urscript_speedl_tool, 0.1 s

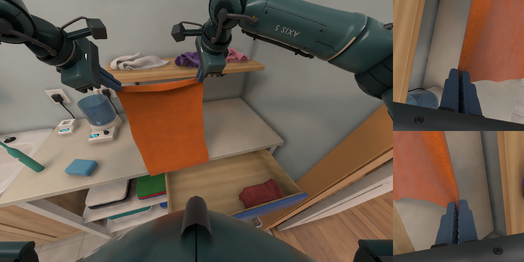R 13 162 436, -22 82 52, -21 -57 80, 4. L -235 162 370, 19 77 61, 20 57 -79, 3. Base. Head 0 43. Camera 1404, 0 68 73, 100 0 0

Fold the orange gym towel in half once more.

speedl(in_tool([-0.007, 0.063, 0.088, -0.12, 0.00, -0.01]), a=5) # right
rq_move(246) # right
speedl(in_tool([-0.032, -0.059, 0.082, 0.12, 0.00, 0.05]), a=5) # left
rq_move(246) # left
set_base([0.000, 0.000, 0.00])
set_head([0.00, 0.00])
